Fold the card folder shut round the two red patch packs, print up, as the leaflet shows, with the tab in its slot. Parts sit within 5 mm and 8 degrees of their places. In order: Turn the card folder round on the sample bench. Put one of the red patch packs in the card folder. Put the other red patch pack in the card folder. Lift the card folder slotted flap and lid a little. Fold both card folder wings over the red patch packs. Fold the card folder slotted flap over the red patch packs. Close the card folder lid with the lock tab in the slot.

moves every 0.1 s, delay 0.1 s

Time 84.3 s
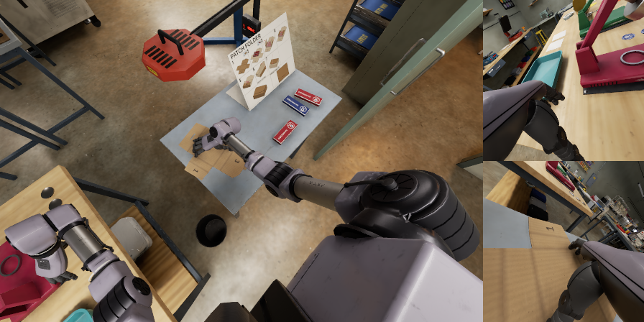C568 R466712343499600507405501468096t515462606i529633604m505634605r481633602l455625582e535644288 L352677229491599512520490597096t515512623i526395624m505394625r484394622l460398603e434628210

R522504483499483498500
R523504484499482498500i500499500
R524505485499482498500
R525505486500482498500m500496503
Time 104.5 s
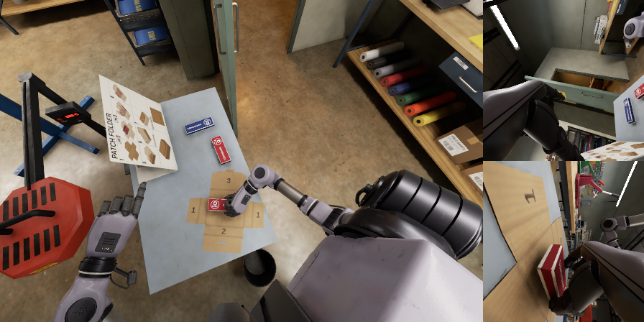C568 R482702277422562499493490401032t515513625i523573626m505545563r488543556l472540551e577650255 L424621270468551580439554442072t515512623i526395625m505457574r489460566l473463559e457647160

R500508500
R500504500
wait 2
R500501500t501508499i500493499
Rt501500500i500499500
Rt500499500i500501500
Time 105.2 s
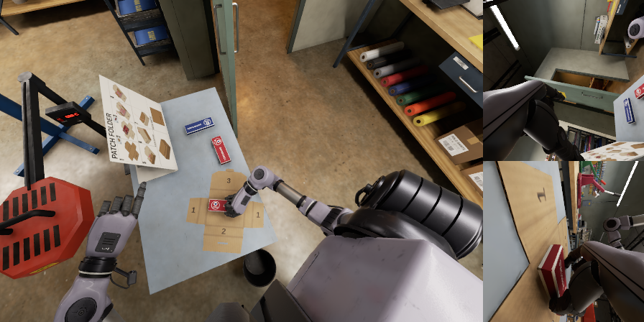C568 R482704277422562500493490401034t515511624i523575626m505545563r488543556l472540551e577650255 L424621270469551580439554442072t515512623i526395625m505457574r489460566l473463559e457647160

R500499500
R500489500t500499500i500501500
R500479501500501499500i500501500
R498475507501504498500t500495500i500505500m500500501
R495476516501508497500t500493500i501510500m500499505r500498504l500499504
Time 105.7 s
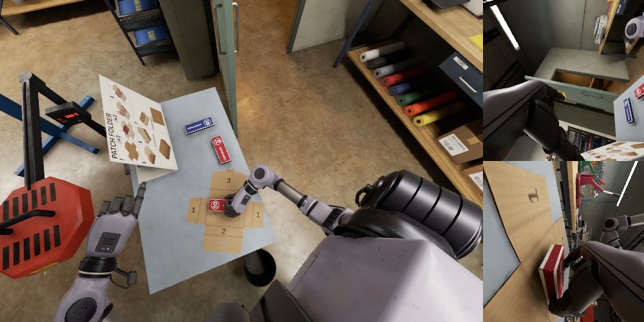C568 R482697278423564502490491401036t515509625i523577626m505545563r488543556l472540551e579650255 L424621270469551580439554442072t515512623i526395625m505457574r489460566l473463559e457647160

R492480529502514496500t500491500i501512500m500500506r500497506l501498505
R489484541503521495500t501495500m500500506r500498508l501498506
R487489549503525495500t500499500m500500505l500499505
R487491552503527497500t500502500m500499504r500500504
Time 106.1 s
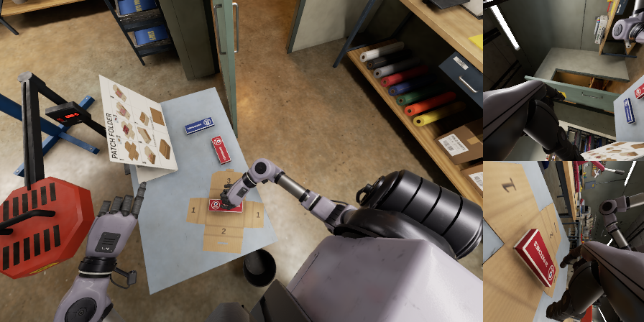C568 R479691291429568520468495405050t515502625i524588626m505545569r489540563l473538556e580650260 L424621270469551580439554442072t515512623i526395625m505457574r489460566l473463559e457647160

R489491554503528500500m500499504l500500502
R491491554503528502500
R492490556503528504500
R493490555503527505500
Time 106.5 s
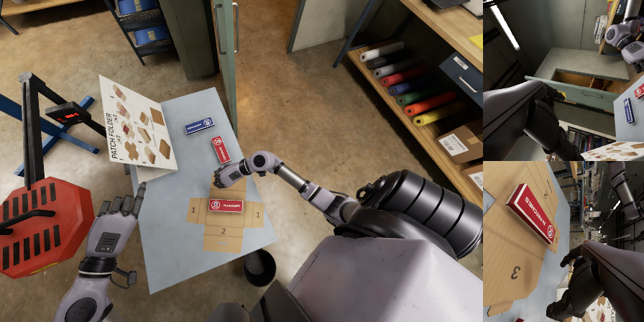C568 R475687315443567547434498425047t515504625i524589626m505544574r489540566l473537559e580649267 L424621270469551580439554442072t515512623i526395625m505457574r489460566l473463559e457647160

R495491553503526507500
R498493549503524508500
R500501539503520506500
R501508530502515504500
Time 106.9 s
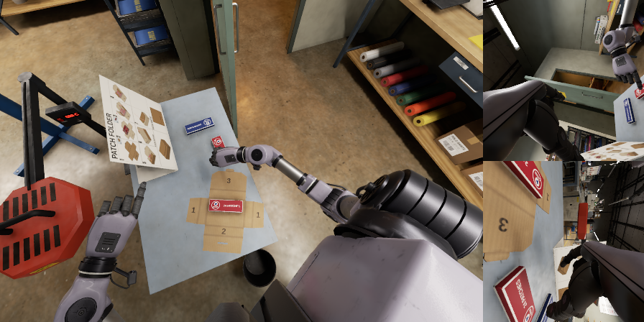C568 R474684338459560568411491454047t515504625i524589626m505544574r489540566l473537559e577649272 L424621270469551580439554442072t515512623i526395625m505457574r489460566l473463559e457647160

R500508516501509502500
hold
hold
hold
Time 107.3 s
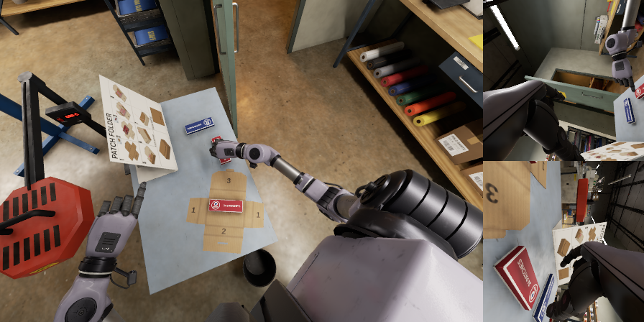C568 R474685343463559572408490461047t515504625i524589626m505544574r489540566l473537559e576649272 L424621270469551580439554442072t515512623i526395625m505457574r489460566l473463559e457647160

hold
R499513503i500499500
R497526507t500504500i499496500
R496532507
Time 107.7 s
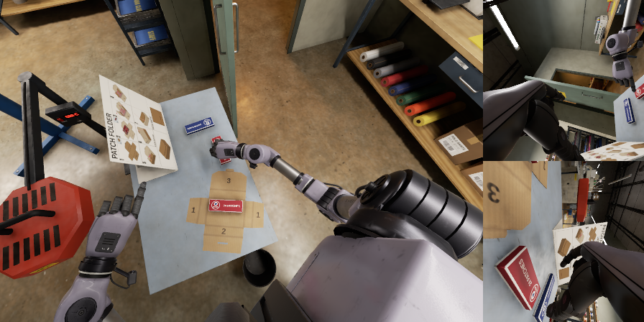C568 R473691344463559572408490461046t515504625i524587626m505544574r489540566l473537559e573650271 L424621270469551580439554442072t515512623i526395625m505457574r489460566l473463559e457647160

R496531507i499496500
R498526504t500503500i499496500
R499521502t500503500i499495500
R500515500
